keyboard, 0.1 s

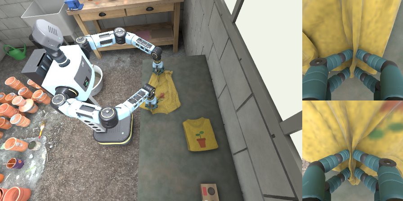R -101 983 521, 0 100 0, 99 0 -10, 0, tips 19 -10 129, 19 6 128, -19 8 129, -19 -9 129. L -43 982 851, 0 100 0, -98 0 21, 0, tips 19 11 129, 19 -6 128, -19 -8 129, -19 8 129. Base. Camera 1805, -10 86 50, 99 11 0

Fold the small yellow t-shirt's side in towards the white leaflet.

R> r7 e1 x1 L> a1 r7 x1
